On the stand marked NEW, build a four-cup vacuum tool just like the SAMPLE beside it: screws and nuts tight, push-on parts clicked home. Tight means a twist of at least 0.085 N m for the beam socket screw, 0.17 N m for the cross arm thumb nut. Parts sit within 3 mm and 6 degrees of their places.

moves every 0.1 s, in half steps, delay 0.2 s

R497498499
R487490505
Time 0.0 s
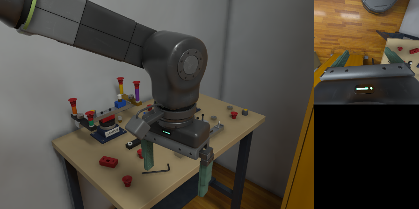C525 R505583347500600500421500561110e433473318

R468478512
R445462520
R427446529
R420440532
R417440532
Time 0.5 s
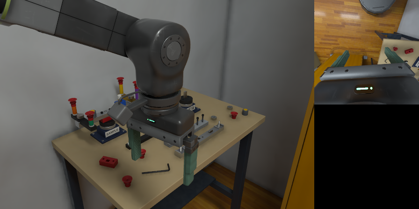C525 R497577350500600500421500561110e427471317

R417440532
R415440532
R416440534
R418440533
R418440533501502502500
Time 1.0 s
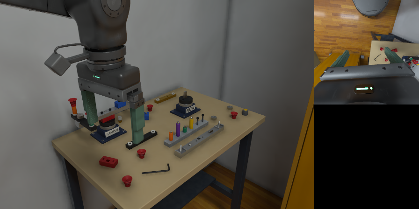C525 R475561359501600500421501561110e409467307

R418442533
R437466526
R464504514
R485520506
R496512502
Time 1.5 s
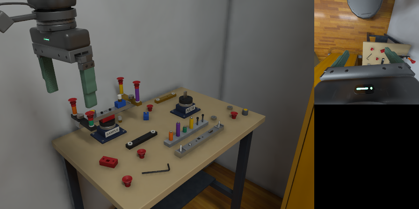C525 R455548367501600500421500561110e400466297

hold
hold
hold
B501498502
B503493506
B507486511
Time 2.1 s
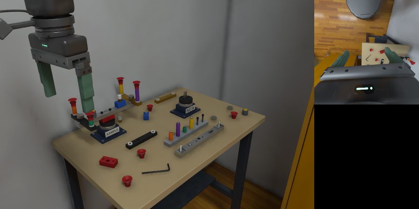C525 R454551367500600500421500561110e400466297

B510478517
R504500500 B513471523
B517465528
B520460533
B523454537
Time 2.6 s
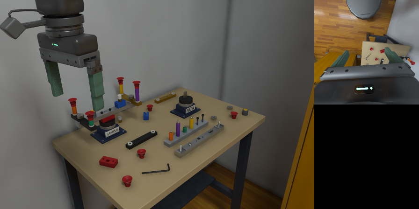C525 R460551368500600500418500557110e409466296

B525449541
B527446545
B529443548
B531440550
B532437551
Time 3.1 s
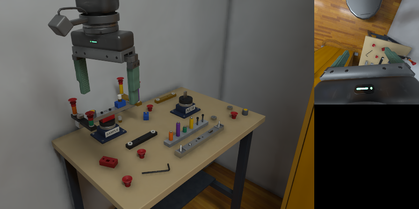C525 R475551373500600500411500545110e436466294

B532436552
B532436552
B532437552
B531438551
B530440549
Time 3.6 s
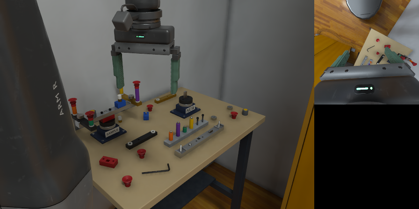C525 R494551382500600500404500527110e471466297

B529443547
B527447544
B524451540
B522456536
B519462532
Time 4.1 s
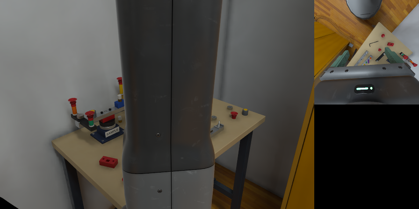C525 R510551395500600500400500509110e502466307

B516467527
B512473521
B509480516
B506488510
B503495505
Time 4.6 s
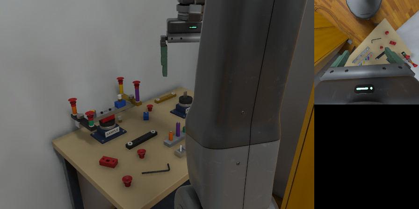C525 R519551404500600500400500498110e521466315

B502496505
B506490511
B512482520
B518474529
B523467538
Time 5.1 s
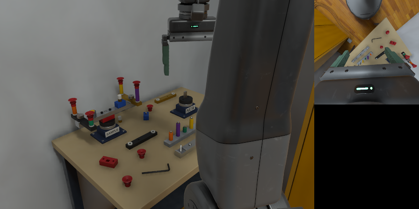C525 R519551406500600500400500494110e525466318

B528461545
B532456551
B535452557
B538449561
B540447564
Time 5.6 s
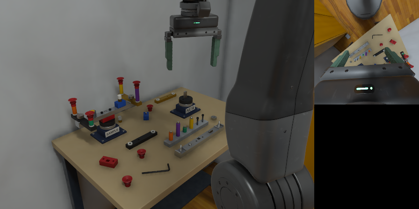C525 R522551419500600500402500480110e540466333

B541445566
B541444566
B541445565
B540448562
B537451559
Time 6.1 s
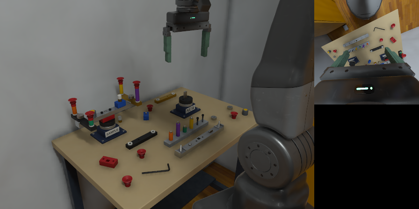C525 R520551440500600500410500457110e559466360

B533454554
B529458549
B525464542
B521471534
B516478525
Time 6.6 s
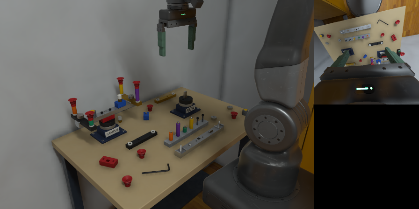C525 R514551458500600500421500438110e569466388

B510486517
B504494508
hold
hold
hold
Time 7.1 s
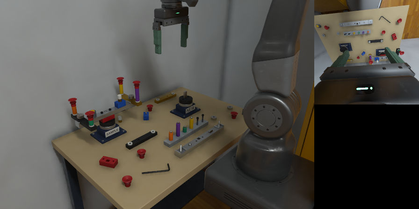C525 R511551464500600500427500432110e571466399

hold
R487518492500496500500
R471536481500492500500
R455556473500490500500
R445568469500488500460
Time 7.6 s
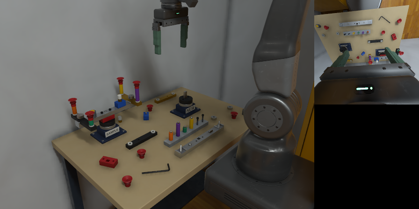C525 R510552463500600500427500431110e571466400

R441574467500486500460
R439574465500486500460
R441574464498486501500
R441574464500486503500
R442576466501486502460
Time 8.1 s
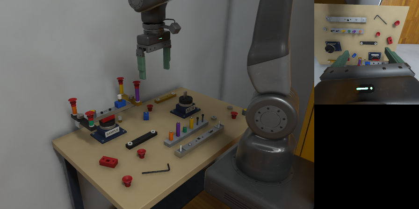C525 R495570455501600500436501423110e559467405

R441576464501486502474
R439574465498484501500
R439574465498484501500
R441574467500486503500
R442574466501486502500
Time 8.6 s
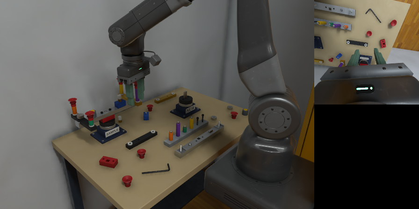C525 R479591445501600500447500415045e539471409

R442574466500486500500
R441574464498486501500
R442574466500486503500
R449572471500486503500
R469562481
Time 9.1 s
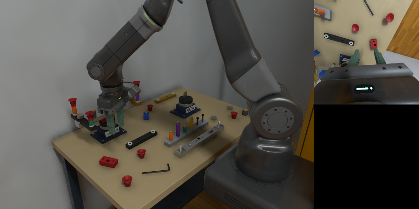C525 R463612436501600500459500409045e516482410

R488546491500496500500
R500522497
R503506500
hold
hold
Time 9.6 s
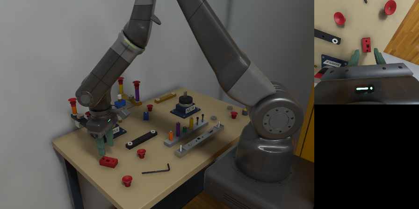C525 R455626431501600500466500406045e502492408

hold
hold
R503496500
R506496501
hold
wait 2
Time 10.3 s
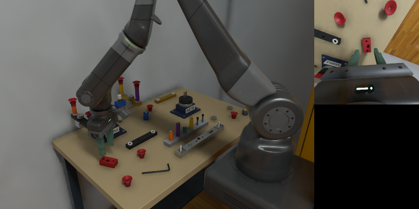C525 R455626432501600500466500406045e502491409

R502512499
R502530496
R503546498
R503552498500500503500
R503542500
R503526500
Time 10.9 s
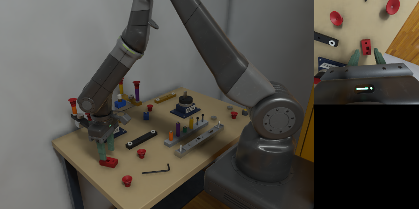C525 R455632431501600500465500406045e499495409

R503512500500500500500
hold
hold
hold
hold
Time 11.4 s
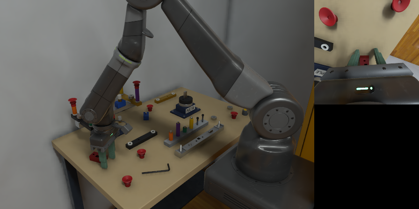C525 R455639431500600500466500406045e494499410

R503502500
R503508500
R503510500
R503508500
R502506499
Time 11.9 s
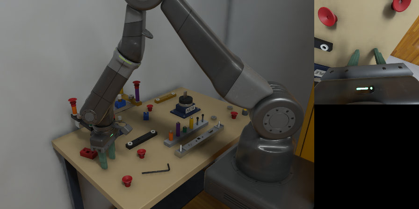C525 R455640431500600500466500406045e494500410

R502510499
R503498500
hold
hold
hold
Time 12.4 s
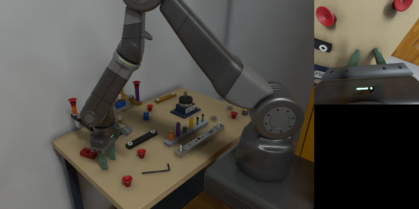C525 R455641431500600500465500406045e493500410

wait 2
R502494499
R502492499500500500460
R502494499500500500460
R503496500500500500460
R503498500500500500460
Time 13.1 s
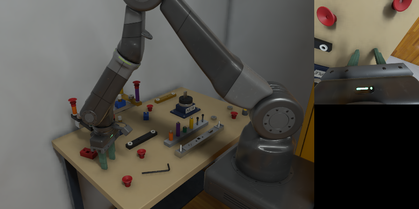C525 R455640431500600500466500406045e494500410

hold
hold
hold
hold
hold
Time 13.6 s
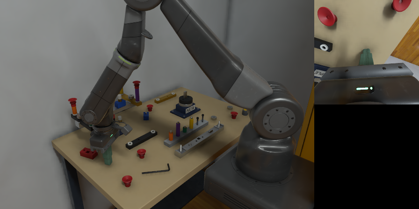C525 R455640431500600500466500406000e494500410

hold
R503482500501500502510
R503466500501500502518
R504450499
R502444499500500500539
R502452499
